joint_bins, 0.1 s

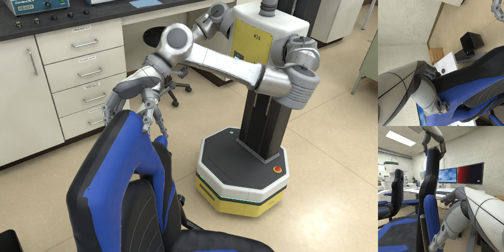R joints 51 23 -36 87 -127 38 -141, 677 135 838, 8 74 -67, 88 26 40, 104, tips 9 -10 133, 25 112 135, 7 113 135, -11 113 131. L joints 90 55 -64 82 58 -71 -19, 847 302 1075, 47 62 -63, -67 71 19, 58, tips 13 -16 134, 25 -91 135, 7 -91 135, -12 -89 131. Torso joints 534. Camera 1085 823 1552, -48 -60 -64, -80 59 4

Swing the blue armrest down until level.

128 128 128 128 128 128 128 255 128 128 128 128 128 128 128 128 128 128 128 128 128 128 128 128 128 128 128 107 128 128 128 128 128 128 128 128 128 128 128 128 128
